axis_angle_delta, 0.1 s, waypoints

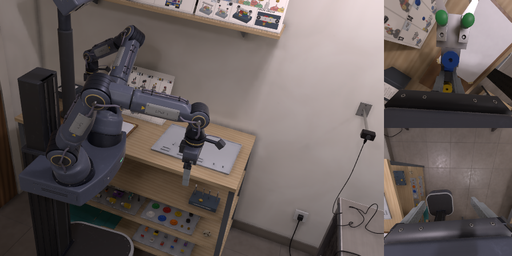R 528 -188 360, 0 0 -100, 0 -100 0, 110. L -192 524 168, 0 1 -100, 42 -91 -1, 17. Base. Camera 665 -1159 1136, -13 84 -52, 97 23 13

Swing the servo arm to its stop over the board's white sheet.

right position: 0.0 0.0 0.0; rotation: 0.95 -0.32 0.02 0.1
left position: 1.0 -3.0 0.0; rotation: -0.03 -0.03 -1.00 13.3; gripper: 0.9
base: 0.0 0.0 0.0
